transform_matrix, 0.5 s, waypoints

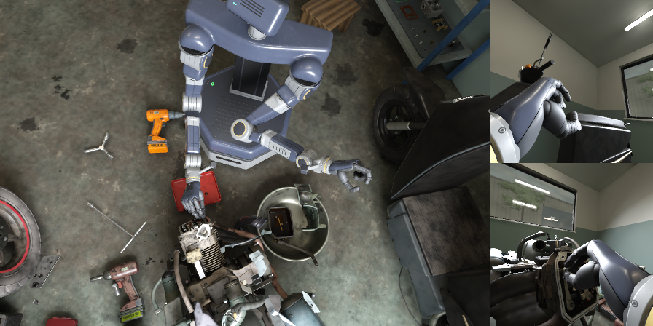R 614 -32 355, 70 57 -43, 63 -21 75, 5, tips 15 37 124, 24 58 125, 6 55 124, -10 40 61, -21 39 55. L 453 484 677, 66 75 4, 41 -32 -86, 12, tips 18 -28 106, 17 -66 108, 6 -43 74, -10 -40 66, -22 -39 60. Base. Camera 881 62 1641, -38 1 -92, -24 97 11
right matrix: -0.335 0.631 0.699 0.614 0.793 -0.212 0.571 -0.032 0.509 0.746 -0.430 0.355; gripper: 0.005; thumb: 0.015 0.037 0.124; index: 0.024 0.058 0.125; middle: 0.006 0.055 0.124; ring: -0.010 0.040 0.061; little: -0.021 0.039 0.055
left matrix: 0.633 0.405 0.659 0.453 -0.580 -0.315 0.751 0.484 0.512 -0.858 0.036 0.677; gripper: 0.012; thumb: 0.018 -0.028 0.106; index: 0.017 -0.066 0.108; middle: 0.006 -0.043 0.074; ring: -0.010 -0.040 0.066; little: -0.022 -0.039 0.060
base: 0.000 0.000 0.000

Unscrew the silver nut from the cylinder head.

right matrix: -0.475 0.531 0.702 0.615 0.820 -0.021 0.571 -0.032 0.319 0.847 -0.426 0.356; gripper: 0.000; thumb: 0.016 0.053 0.118; index: 0.022 0.051 0.123; middle: 0.005 0.048 0.122; ring: -0.010 0.041 0.058; little: -0.021 0.041 0.052
left matrix: 0.633 0.405 0.659 0.453 -0.581 -0.315 0.751 0.483 0.512 -0.858 0.036 0.677; gripper: 0.013; thumb: 0.018 -0.027 0.106; index: 0.017 -0.067 0.108; middle: 0.006 -0.044 0.073
